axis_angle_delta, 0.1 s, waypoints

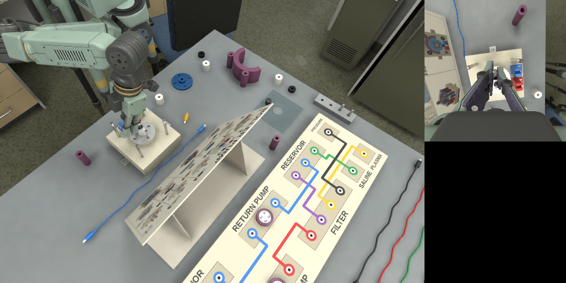R 521 -269 135, -4 -27 -96, -99 13 1, 7. Base. Camera 938 -418 783, -29 37 -88, 75 66 3

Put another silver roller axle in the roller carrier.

position: 0.0 0.1 -1.2; rotation: 0.26 0.39 0.88 0.8; gripper: 0.0
base: 0.0 0.1 0.0
